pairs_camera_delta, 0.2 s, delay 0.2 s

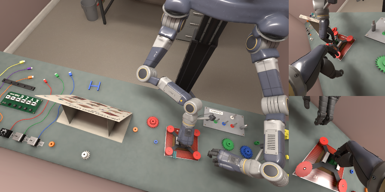R 219 247 844, -3 49 87, -14 86 -48, 0, tips 14 49 121, 23 46 123, 3 47 123, -10 43 56, -22 41 51. L 363 309 764, -4 47 88, 85 48 -22, 54, tips 15 -12 124, 24 -81 125, 6 -81 125, -10 -40 66, -21 -39 60. Base. Camera 921, 3 -47 -88

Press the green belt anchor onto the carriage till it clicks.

R: position x=-1 y=-6 z=-3 rotation rx=+1.2 ry=-0.3 rz=+0.3 grip=+28 thumb thumb_x=+1 thumb_y=-24 thumb_z=+3 index index_x=+0 index_y=+21 index_z=+2 middle middle_x=+2 middle_y=+22 middle_z=+2 ring ring_x=+0 ring_y=-1 ring_z=+7 little little_x=+1 little_y=-2 little_z=+6 | L: position x=+0 y=+1 z=+0 grip=+1 thumb thumb_x=+0 thumb_y=+0 thumb_z=+0 index index_x=+0 index_y=-1 index_z=+0 middle middle_x=+0 middle_y=+0 middle_z=+0 ring ring_x=+0 ring_y=+0 ring_z=+0 little little_x=+1 little_y=+0 little_z=-1 | base forward=+0 left=+0 turn_left=+0.0
